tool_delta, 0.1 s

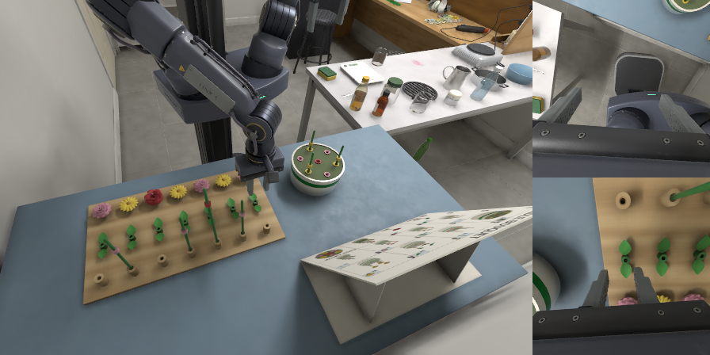R 10 554 428, 0 100 0, -92 0 -39, 35. L 192 281 839, 0 100 0, -81 0 -59, 110. Camera 632, 4 76 64, 100 -6 0

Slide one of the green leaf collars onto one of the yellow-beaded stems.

R502508505500501504500 L500500500
